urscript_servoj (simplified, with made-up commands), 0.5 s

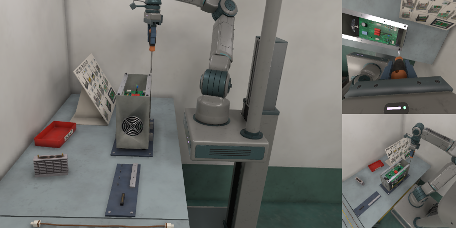R joints 109 46 123 108 -38 99 -2, 337 -183 414, 0 0 -100, 31 -95 0, 33. Torso joints 505. Base. Camera 320 1250 639, -6 -92 -38, -100 4 6
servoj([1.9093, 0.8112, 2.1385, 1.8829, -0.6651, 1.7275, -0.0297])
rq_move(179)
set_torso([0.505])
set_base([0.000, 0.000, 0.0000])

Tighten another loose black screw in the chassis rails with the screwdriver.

servoj([1.8990, 0.8214, 2.1403, 1.8827, -0.6725, 1.7351, -1.0045])
rq_move(202)
set_base([0.000, 0.000, -0.0001])
